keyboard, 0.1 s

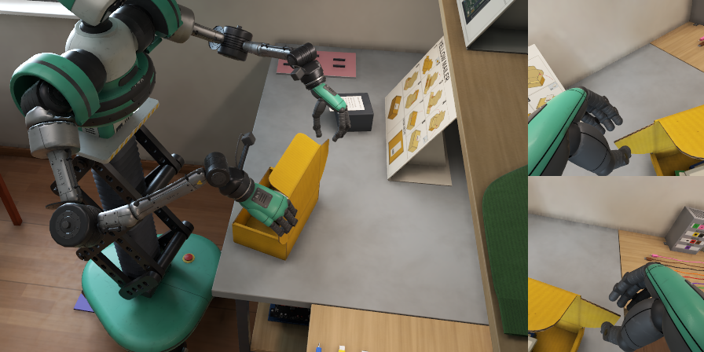R 28 981 880, 18 93 33, 88 0 -47, 29, tips 15 24 124, 21 69 125, 4 68 125, -13 69 122, -28 72 109. L 166 981 1174, -11 93 -35, -94 1 34, 30, tips 15 -24 124, 21 -70 125, 4 -69 125, -12 -69 122, -28 -71 109. Base. Camera 2000, -1 70 72, 100 1 0

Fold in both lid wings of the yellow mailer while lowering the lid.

R> d2 f8 w2 x6 thumb 0 1 0 index 0 -1 0 middle 0 -2 0 ring 0 -2 0 little 0 -2 0 L> a1 f8 s3 x6 thumb 0 -1 0 index 0 2 0 middle 0 2 0 ring 0 2 0 little 0 2 0
